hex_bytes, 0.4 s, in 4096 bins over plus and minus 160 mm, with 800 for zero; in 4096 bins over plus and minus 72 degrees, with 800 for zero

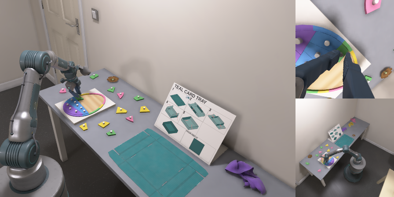R -437 956 1389, 9 96 27, 31 -28 91, 14. Base. Camera 1768, 3 57 82, 100 -5 0

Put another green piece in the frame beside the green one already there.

60E6F47247F58AC5D1CE5800800800
